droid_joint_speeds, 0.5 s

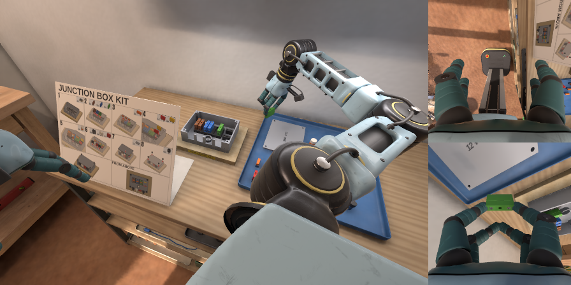R joints 102 124 -91 89 -93 83 74, 232 -698 129, 26 -9 -96, 33 94 0, 36, tips 19 -26 130, 19 27 131, -19 4 125, -19 -5 125. L joints 114 6 -89 83 -67 96 -12, 409 -53 266, 0 0 -100, 0 -100 0, 112, tips 19 66 131, 19 -66 131, -19 -66 131, -19 66 131. Torso joints 691. Base. Head -59 45. Camera 94 -73 543, 36 -60 -71, -86 -51 0

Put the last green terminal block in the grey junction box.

[0.03, -0.35, -0.16, 0.26, 0.11, -0.17, 0.00, 0.80, 0.000, 0.000, 0.000, 0.000, 0.000, 0.000, 0.000, 0.000, 0.000, 0.000, 0.000, 0.000, 0.00, 0.00, 0.00, 0.01, 0.00, 0.00, 0.00, 0.00, 0.000, 0.000, 0.000, 0.000, 0.000, 0.000, 0.000, 0.000, 0.000, 0.000, 0.000, 0.000, 0.002, 0.000, 0.000, 0.000, 0.00, 0.00]
